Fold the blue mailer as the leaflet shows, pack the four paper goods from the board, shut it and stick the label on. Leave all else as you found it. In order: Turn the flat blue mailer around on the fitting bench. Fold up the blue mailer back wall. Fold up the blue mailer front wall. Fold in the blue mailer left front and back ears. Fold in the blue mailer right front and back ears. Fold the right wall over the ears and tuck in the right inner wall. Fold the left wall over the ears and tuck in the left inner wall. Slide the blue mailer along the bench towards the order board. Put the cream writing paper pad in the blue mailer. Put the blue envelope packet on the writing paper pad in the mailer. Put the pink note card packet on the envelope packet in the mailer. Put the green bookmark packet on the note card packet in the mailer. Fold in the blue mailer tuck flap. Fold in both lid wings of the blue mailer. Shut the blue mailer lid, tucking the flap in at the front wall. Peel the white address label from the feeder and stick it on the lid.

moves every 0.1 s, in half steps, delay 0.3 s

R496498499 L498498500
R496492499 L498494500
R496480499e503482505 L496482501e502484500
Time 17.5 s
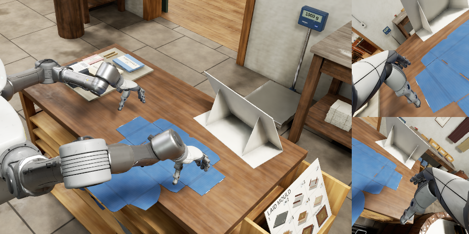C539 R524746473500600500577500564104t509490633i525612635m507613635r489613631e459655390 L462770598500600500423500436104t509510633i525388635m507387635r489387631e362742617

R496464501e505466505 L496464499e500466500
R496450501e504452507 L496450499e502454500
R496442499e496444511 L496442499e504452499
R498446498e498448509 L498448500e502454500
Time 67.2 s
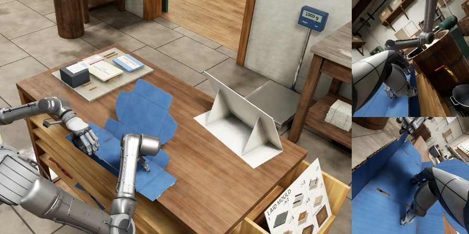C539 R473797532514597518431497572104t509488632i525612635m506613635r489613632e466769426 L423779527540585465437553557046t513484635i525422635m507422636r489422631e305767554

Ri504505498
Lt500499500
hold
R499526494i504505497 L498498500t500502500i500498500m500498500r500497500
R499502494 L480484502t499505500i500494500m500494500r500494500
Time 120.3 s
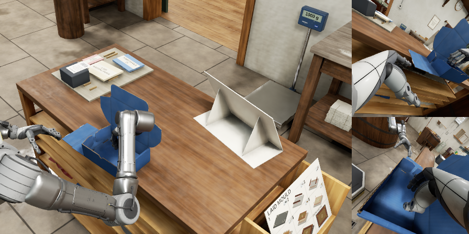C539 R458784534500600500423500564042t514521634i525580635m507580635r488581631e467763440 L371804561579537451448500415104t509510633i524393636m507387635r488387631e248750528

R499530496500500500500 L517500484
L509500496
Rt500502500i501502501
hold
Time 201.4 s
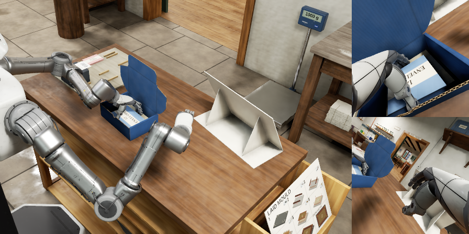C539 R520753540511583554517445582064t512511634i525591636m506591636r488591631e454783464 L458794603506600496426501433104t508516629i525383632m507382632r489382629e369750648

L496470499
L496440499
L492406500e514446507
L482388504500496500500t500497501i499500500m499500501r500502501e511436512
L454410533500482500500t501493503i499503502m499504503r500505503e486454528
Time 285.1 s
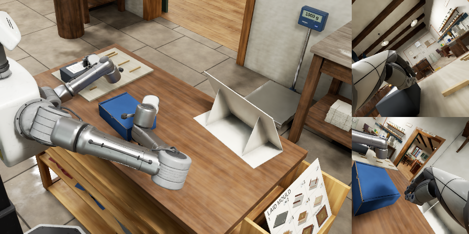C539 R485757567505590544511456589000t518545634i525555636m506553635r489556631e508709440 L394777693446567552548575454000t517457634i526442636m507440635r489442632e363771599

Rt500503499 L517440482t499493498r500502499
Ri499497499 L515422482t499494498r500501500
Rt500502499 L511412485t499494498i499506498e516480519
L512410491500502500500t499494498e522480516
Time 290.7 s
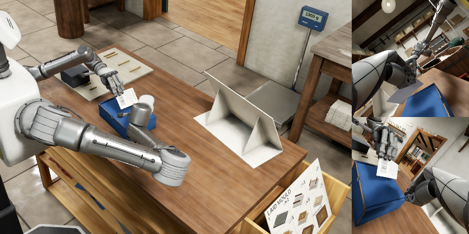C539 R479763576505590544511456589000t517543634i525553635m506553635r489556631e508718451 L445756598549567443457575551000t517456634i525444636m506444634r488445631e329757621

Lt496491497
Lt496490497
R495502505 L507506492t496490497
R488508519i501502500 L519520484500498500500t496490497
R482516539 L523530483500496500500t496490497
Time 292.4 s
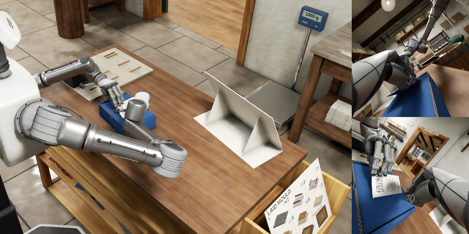C539 R474770591505590544511456589000t517542634i525552635m506553635r489556631e506727467 L444772599550566444456575550000t517456634i525444636m506444634r488445631e328763616

Lt496490497e501494506
Lt496490497
Lt496490497
Lt496490497
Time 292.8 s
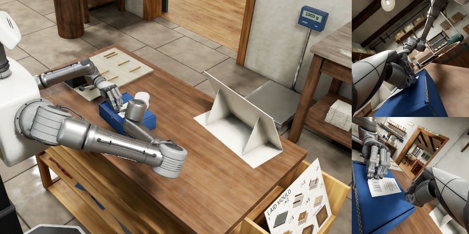C539 R474770591505590544511456589000t517542634i525552635m506553635r489556631e506727467 L442776601550566444456575550000t517457634i525444636m506444634r489445631e327764615

L500498500t496490497
L498498502500502500500t496490496
L498498502500504500500t496490496
L498498502500506500500t496491496
R488502509 L498498502t496491497
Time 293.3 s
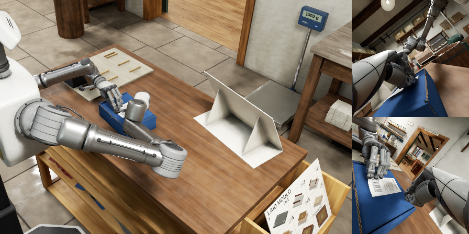C539 R474770591505590544511456589000t517542634i525552635m506553635r489556631e506727467 L443776601549567444456575550000t517456634i525444636m506444634r489445631e327764615

R471510527 Lt496490497
R455518545 Lt496490497m500502499
R446526553e476536569 Lt496490497
R456532542e478532556 Lt496490497
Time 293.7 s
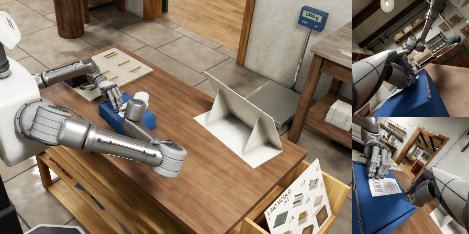C539 R472770592505590544511456589000t517542634i525552635m506553635r489556631e506727468 L442776602548566443457575551000t517457634i525444636m506444634r489445631e329763616

R478532519 Lt496491496
R494526501 Lt496491496
R501522496 Lt496491496
R500522498t503513495i499495497m500496498 Lt498495499i500503499m500501500
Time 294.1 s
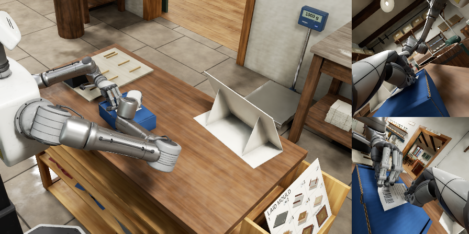C539 R463776602505590543511457589000t517542634i525552635m506553635r489556631e502734480 L442777602548566442457575551000t517456634i525444636m506444634r489444631e329763616

Rt505524487i497487492m500492495 L498498500t500499500i500499500m500499500
Rt506529483i495482490m500490494 L498498500t500499500r500499500
Ri493484490 Lt500500499i500498500m500499500
Rt505525486 Lm500498500r500498500
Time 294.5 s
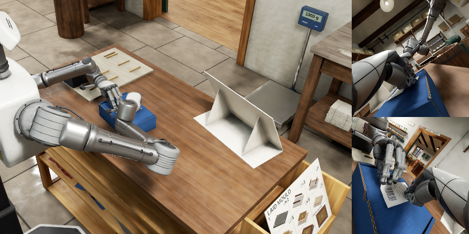C539 R463778601505590544511456589000t518548631i527554636m506553635r489556631e500737480 L442776601548567443457575551000t517458634i525444636m506444634r489444631e329763616

Ri496478489m498495499 Lt500501500i500498500m500498500r500498500
Rt505525486i497476489 Lt499504500i500495500m500495500r500494500
Rt505525486m499494498 Lt499508500i500490500m500491501r500491500
Lt498511499i500490500m500490501r500491500
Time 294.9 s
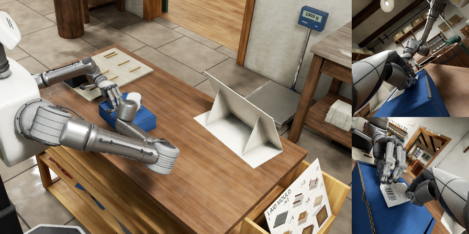C539 R464779602506590544510456589000t519552629i523558636m508550631r489556631e500737480 L442776602548567443457575551001t517459634i525442636m506442634r489443631e329763616

Ri495475488 Lt499510499r500492500
Rt505521488i496477489m498496499
Rt503513493i497482493m498498501 Lt499508501
R499512496t501505497i498488496m499500502
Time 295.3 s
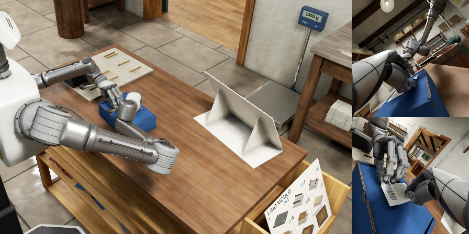C539 R463779602506590544510456589000t519554629i525559636m507550631r489556631e500737480 L442776602548566443458575551018t516466633i525432635m506432635r489433631e329763616

Rt499497500i498493498m500502502 L498498500t499508502
Rt498490502i496499500m501504503 L498496500
Ri498499500 L498496500t499507502
L498496500t499506502
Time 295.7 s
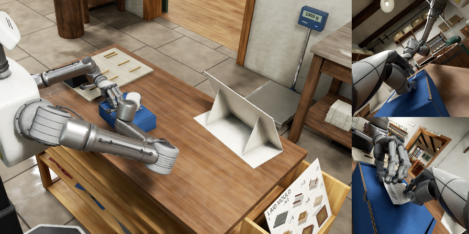C539 R463779602506590544510456589000t519553630i529556636m505550632r489556631e500737480 L442776601548566442458575551021t516468633i525430635m506431635r489430631e329763616

Rt501508497i497491496m500500501 L498496500
Rt504521490i495482491m500496499
Rt506528486i494479489m499494498 L500498500t499503501
Ri492481490 L497498503
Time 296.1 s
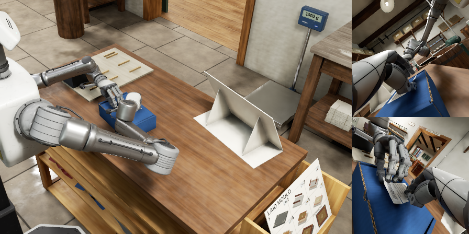C539 R463779602506590544510456589000t519549630i527557637m506551632r489556631e500737480 L442775601548566443458575551024t515471634i525430635m506431635r489430631e329763616

Ri491483491m500494498 L492498510t500502501
Ri492478489 L483498518
Ri492477489 L475498526t500502500
Rt505521488 L473498528t500501500
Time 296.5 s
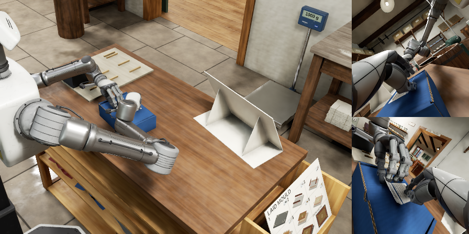C539 R463779602505590544510456589000t520556628i528558636m505550631r489555631e500737480 L442775602548566442458575551024t515471635i525430635m506431635r489430631e329763617

Rt504518489i493478490m500496499 L477496526
Rt502511493i495483493m500498500 L480492523t500499500
Rt501503497i496487496m500501502 L482488520t501497499
Rt499495500i497493498m500503503 L483486516
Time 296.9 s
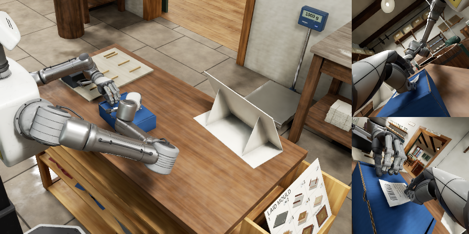C539 R463779602506590544510456589000t520556629i527559636m506549631r489555631e500737480 L437775607548566443457575551025t515472635i525430635m506431635r489430631e326762617

Rt498489503i497498500m500505504 L483486516
L483486516
Ri499498499 L483488518
Rt499494501i500498499 L483488518
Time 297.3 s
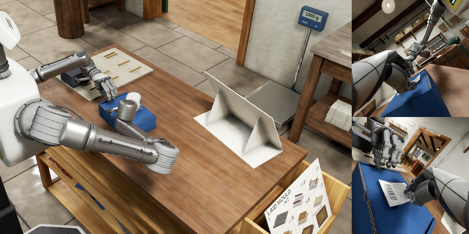C539 R463779602506590544510456589000t519552629i527557636m506549631r489555631e500737480 L434772612548566443457575551022t515469634i525430635m506431635r489430631e324760619

Rt501507497i498491497m500500502 L483486518
Rt504521490i495483492m500497499 L483486516e494484511
Rt506528486i494480490m500495499 L483488516
Ri492482490 L483488516
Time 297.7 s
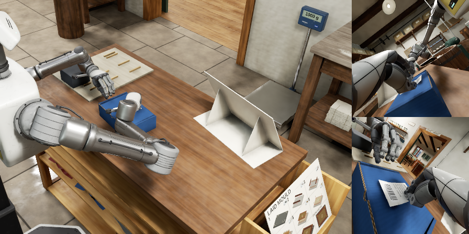C539 R463779602506590544510456589000t519548629i527556636m506549631r489555631e500737480 L430770616548566443457575551022t515469634i525430635m506431635r489430631e322758620

Ri492482491 L483488516
Rt505523487i495475488m499495499 L483486516
L483486516
Rt505523487 L483486516
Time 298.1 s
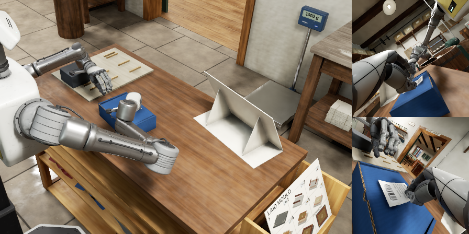C539 R463779602506590544510456589000t520554629i524560637m506549631r489555631e500737480 L426767620548567443457575551022t515469634i525430635m506431635r489430631e319755622

Rt504519489i495476489m500496499 L485488516
Rt502512493i496481492m501499500 L485488516
Rt501504497i497486495m501501501 L485486516
Rt499495501i498492498m501503503 L483486516
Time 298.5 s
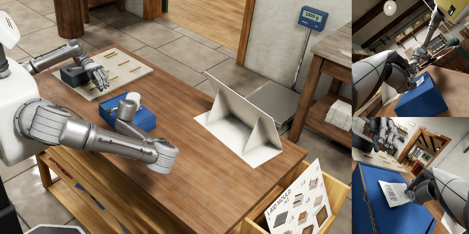C539 R463779602506590544510456589000t520555629i526560637m505548631r489555631e500737480 L423765623548566443457575551022t515469634i525430635m506431635r489430631e317754623

Rt498489502i498497499m501505504 L483486516
L483488516
Ri499498499m500505504 L485486518
Rt500501500i499496499m500503503 L483486518
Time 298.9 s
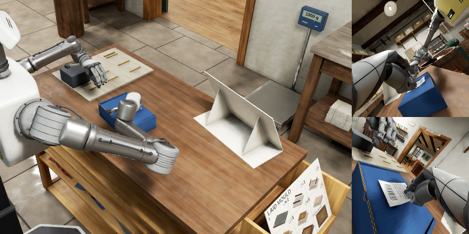C539 R463779602506590544510456589000t519552629i527558637m506549631r489555631e500737480 L419762627548566443457575551022t515469634i525430635m506431635r489430631e316752624

Rt503515494i497488494m500499501 L483486516
Rt506527487i495480490m500496499 L483488516
Rt506527487m500495499 L483488516e496484511
Ri494478489 L487488513
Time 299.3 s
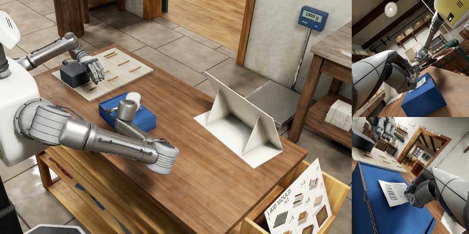C539 R463779602506590544510456589000t519549629i526556636m506549631r489555631e500737480 L416760631548566443458575551022t515469634i525430635m506431635r489430631e314750625

Ri497474488 L490490510
Rm499496499 L493492506
Rt505523487
Rt502524487i494474487 L500498498
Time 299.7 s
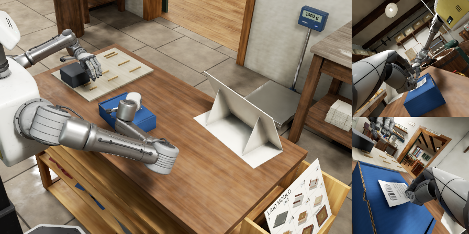C539 R463779602506590544510456589000t520554629i525559637m507548631r489555631e500737480 L413758635548566443457575551022t515469634i525430635m506431635r489430631e313747626

Rt504520488i495476489
Rt503512493i496481492m500499501
Rt501504497i498485495m500501502
Rt499496500i498491498m500503503
Rt498490502i497497499m500505504 L501498496
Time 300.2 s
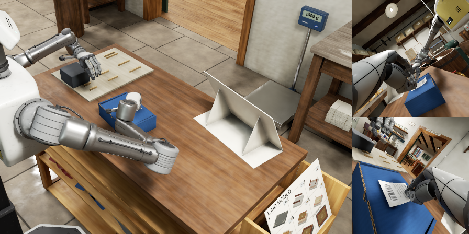C539 R463779602506590544510456589000t520555629i525560637m506548631r489555631e500737480 L412757635548566443457575551022t515469634i525430635m506431635r489430631e312747627

Rt498491502i498498499
hold
L502500498
Rt500501500i499494498m500503503
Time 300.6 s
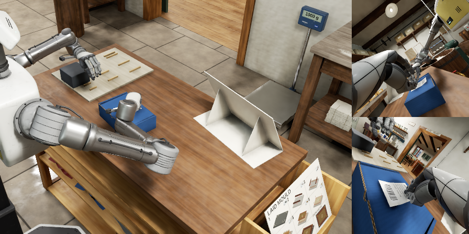C539 R463779602506590544510456589000t519551629i527558637m506549631r489555631e500737480 L412757635548566443458575551022t515469634i525430635m506431635r489430631e312747627

R501510496t503515494i496486494m500499501 L500498502t500502500i500498500m500498500r499498500
R500494498t506526487i494479490m500495499 L491492523t499505500i500494500m500494501r499494500
R497478505t506526486i494478489 L481488545t499508500i500491500m500491501r500491500
R485478524500500500500 L477488554t498510500i500490500m500490500r500490500
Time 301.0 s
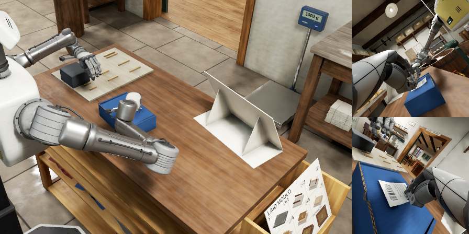C539 R463779602506590544510456589000t519550629i527557636m506549631r489555631e500737480 L412757635548566443457575551022t515469634i525430635m506430635r489430631e312747627

R485486524t505524487i494476489 L483490534t498511500i500490500m500489500r500490500
R490496510i495475488 Lt498511500i500490500m500489500r500490500
Rt505524487 Lt499509500i500491500m500491500r500491500
Rt505522487i494476489
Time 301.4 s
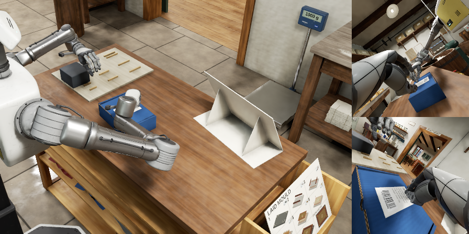C539 R461776606505590543510456589000t520554629i525559636m506547632r489555631e500735483 L409755644548566442458575551043t514478634i525420636m506420635r489419631e314744629

Rt503515491i496480492m500499499
Rt502507496i497485495m500501501
Rt500498499i495493498m500504502
R495498505t498490503i495500501m500505503 L495496505
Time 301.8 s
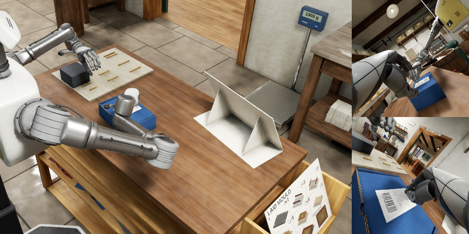C539 R461776606505590543510456589000t520555629i527559637m506547632r489555631e500736485 L409755645548566443457575551063t512489634i525409636m506409635r489409631e314743629

R491498516t498490502i497499500m500505503 L491496514
R491508516i499498499 L491496516
R495520507
R500524498
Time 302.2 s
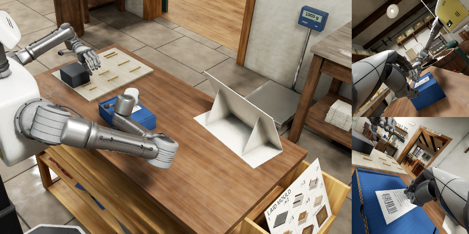C539 R460776607505590543510456589000t519551630i527557637m506549633r489555631e499736485 L408755646548566442458575551064t512489634i525409636m506409635r488408631e314743630

R501518496m500501500
R499504494t501507498i498494498m500499499
R499486494t504520492i496486494m500494497
R486480483t506530485i494480490m499489494e508486498
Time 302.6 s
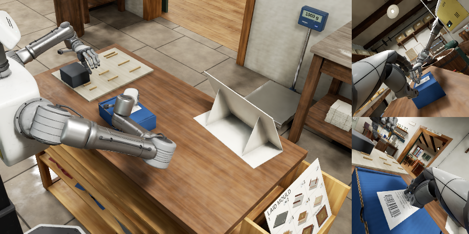C539 R459778609506590544510456589000t518546630i527556636m506553634r489555631e497738487 L407755648548566442458575551064t512489634i525409636m506409635r488408631e315742630

R469484464i493480490e506496489
R471502463
R485518481i494476489m501499500
R497524495t505524486i494475488
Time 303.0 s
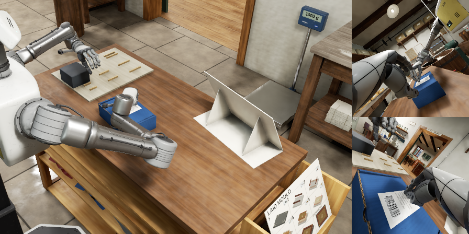C539 R458776607505590543510456589000t519553629i526558636m505547631r489555631e498737487 L407755648548566442457575551064t512489634i525409636m506409635r488408631e315742630

R500520500t505524487
R502500498t505522487i494477489
R499482494t503515491i495481492m500503503
R486476485t502507495i497485494m500505503
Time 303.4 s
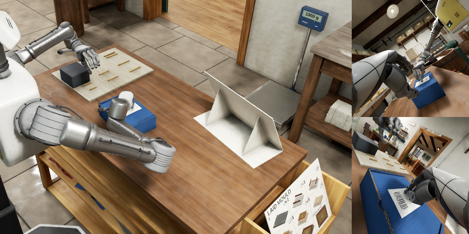C539 R455779604506590544510456589000t520555629i527558637m506544629r489555631e497740485 L407755648548566443457575551064t512489634i525409636m506409635r488408631e315742630

R467484470t500498499i497491497m501506503e501500496
R468504468t498489503i496499501m501507504
R484520481i498499500
R495526495t498492502
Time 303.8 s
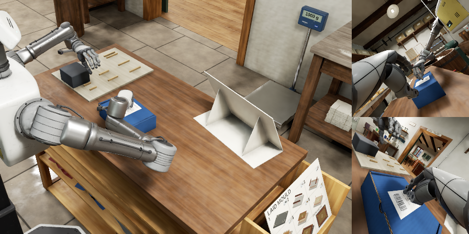C539 R453776602505590543510456589000t520554629i529556636m506547631r489555631e498739484 L407755648548566442457575551064t512489634i525409636m506409635r488408631e315742630

R500520500m500506503
R499502496
R499482494
R486476485e507488505
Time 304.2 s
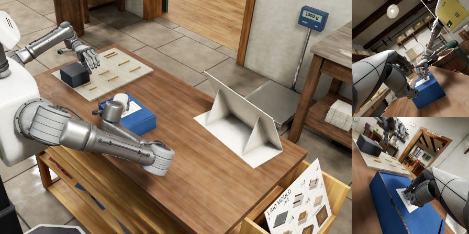C539 R449779599506590544510456589000t519549629i527557637m506547631r489555631e496742483 L407755648548566443457575551064t512489634i525409636m506409635r488408631e315742630

R469484470e502500498
R469504470t498488502i500502501m500502501e492514493
R482520483t498491501i500501500e489518494
R495526495t499494501i499500500
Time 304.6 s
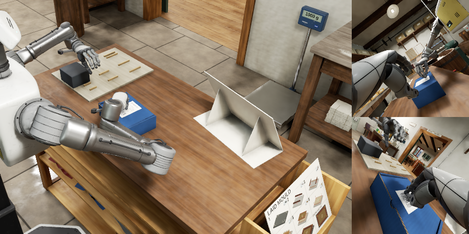C539 R448776597506590543510456589000t518545631i527556636m506553635r489555631e497741483 L407755648548566442457575551064t512489634i525409636m506409635r488408631e315742630

R502522498t499497501i499500500
R502502500t499494503i500501501
R502472502t499495504i500504500m500505500r500505501 L500500500
R519444494t498490504i500511500m500512500r500509500
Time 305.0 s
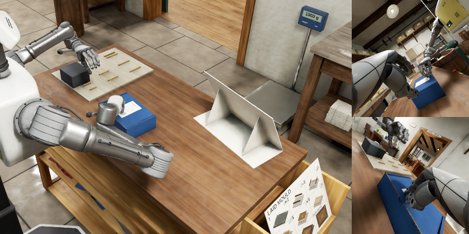C539 R444779594506590544510456589000t517542630i525555636m506554635r489555631e495744482 L407755647548567443457575551064t512489634i525409636m506409635r488408631e315742630

R544424476t498491502i500516501m500514500r500512500e542434476
R574430457t499491500i500514500m500513500r500512500e551422442
R599448445t499491500i500511500m500511500r500511500e547422414
R612460441t499492500i500509499m500510500r500512500e539424397
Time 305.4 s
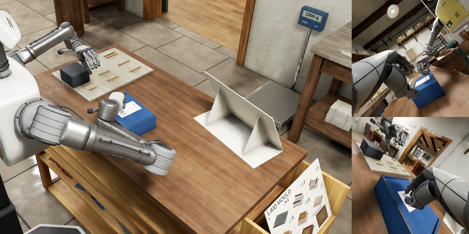C539 R447772594505590543510456589012t516535634i525562636m506563635r489562631e497741482 L407755648548566442457575551064t512489634i525409636m506409635r488408631e315742630

R614462440t498491500i500510499m500510500r500512500e528422395
R612464442t498490500i499510499m500511500r500512500e519422400
R612464442t498489500i500511500m500511500r500511500e509422404
R597468450t499492500i500508500m500508500r500508500e503434421
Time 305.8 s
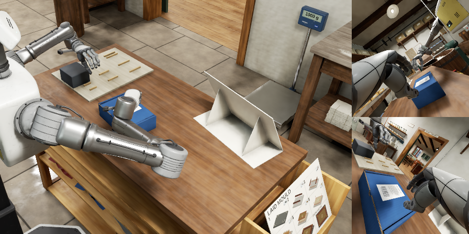C539 R467761583505590544510456589038t514524634i525578636m506578635r489578631e507725465 L407755648548566443457575551064t512489634i525409636m506409635r488408631e315742630

R575474459
R544486476
R518494490
hold
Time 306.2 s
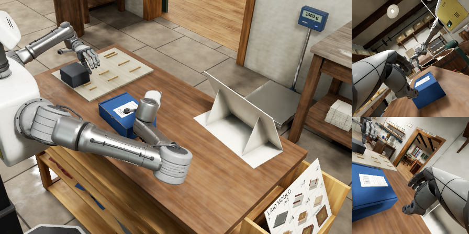C539 R488754572505590544510456589062t512512634i525590635m506590635r489591631e509709445 L407755648548566443457575551064t512489634i525409636m506409635r488408631e315742630

hold
hold
hold
R497498497
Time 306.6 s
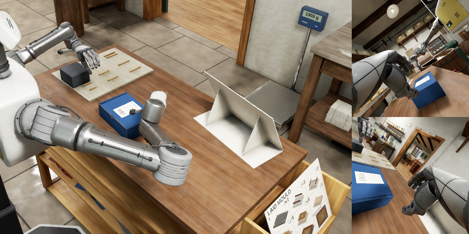C539 R492753570505590543510456589064t512511634i525591635m506591635r489592631e508706441 L407755648548566443457575551064t512489634i525409636m506409635r488408631e315743630

L497498497
hold
L498498498
hold
hold
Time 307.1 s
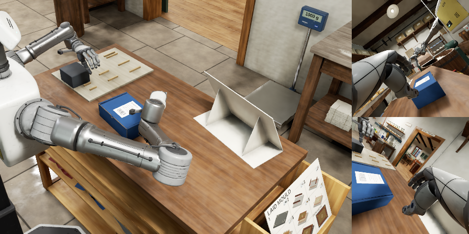C539 R492753570505590543510456589064t512511634i525591635m506591635r489592631e508706441 L407755648548567443457575551064t512489634i525409636m506409635r488408631e315743630

hold
hold
hold
hold
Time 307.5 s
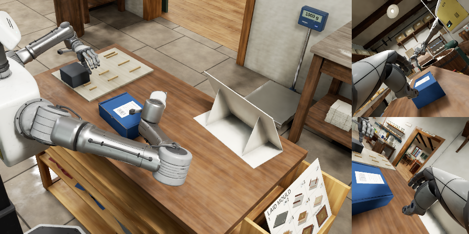C539 R492753570505590543510456589064t512511634i525591635m506591635r489592631e508706441 L407755648548566443457575551064t512489634i525409636m506409635r488408631e315743630

hold
hold
hold
hold
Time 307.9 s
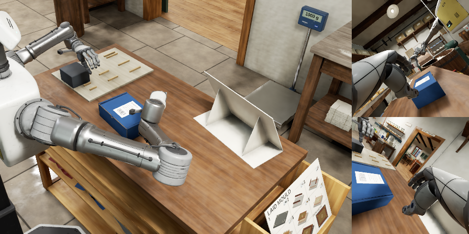C539 R492753570505590543510456589064t512511634i525591635m506591635r489592631e508706441 L407755648548566443457575551064t512489634i525409636m506409635r488408631e315743630

done
